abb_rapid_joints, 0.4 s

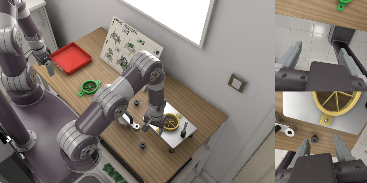R joints 2 62 -4 113 0 9 -24, 431 -200 1031, 0 0 -100, 37 -93 0, 60. L joints 50 10 36 118 0 15 -49, 239 399 1155, 0 1 -100, 0 -100 -1, 94. Torso joints 967. Base. Camera -82 -601 2129, 44 45 -78, 71 -70 0
T_ROB_R: MoveAbsJ [1.7,62.4,-4.1,112.9,-0.2,8.5,-23.5], vmax, fine, tool0;
T_ROB_R: g_MoveTo 60.0;
T_ROB_L: MoveAbsJ [49.7,10.1,36.4,118.2,-0.3,14.8,-49.4], vmax, fine, tool0;
T_ROB_L: g_MoveTo 94.0;
Set_torso [966.9];
Set_base [0.0,0.0,0.0];

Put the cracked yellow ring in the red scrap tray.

T_ROB_R: MoveAbsJ [2.2,64.4,-6.3,104.6,0.2,16.9,1.2], vmax, fine, tool0;
T_ROB_L: MoveAbsJ [49.8,10.1,36.4,118.2,-0.3,14.7,-49.6], vmax, fine, tool0;
Set_base [0.2,-0.2,0.0];
